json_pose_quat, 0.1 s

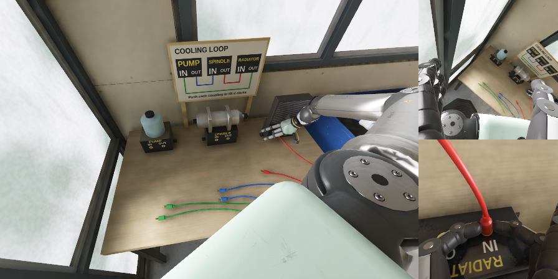R 395 -728 893, 39 -1 -92, 39 91 16, 14, tips 0 -18 129, 23 97 134, 0 13 131, -23 102 130. L 185 226 1621, 77 -18 -61, 8 -92 37, 126, tips 0 76 145, 23 -74 147, 0 -74 147, -23 -74 147. Base. Head -36 49. Camera 114 -48 1568, 53 -39 -75, -59 -81 0
{"right": {"position": [0.395, -0.728, 0.893], "rotation": [0.197, 0.213, 0.956, 0.037], "gripper": 0.014, "thumb": [0.000, -0.018, 0.129], "index": [0.023, 0.097, 0.134], "middle": [0.000, 0.013, 0.131], "ring": [-0.023, 0.102, 0.130]}, "left": {"position": [0.185, 0.226, 1.621], "rotation": [0.156, 0.891, 0.117, 0.410], "gripper": 0.126, "thumb": [0.000, 0.076, 0.145], "index": [0.023, -0.074, 0.147], "middle": [0.000, -0.074, 0.147], "ring": [-0.023, -0.074, 0.147]}, "base": [0.000, 0.000, 0.000], "head": [-0.628, 0.849]}

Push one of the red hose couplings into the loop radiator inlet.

{"right": {"position": [0.394, -0.728, 0.893], "gripper": 0.026, "thumb": [0.000, -0.025, 0.128], "index": [0.023, 0.101, 0.131], "middle": [0.000, 0.020, 0.131], "ring": [-0.023, 0.103, 0.129]}}
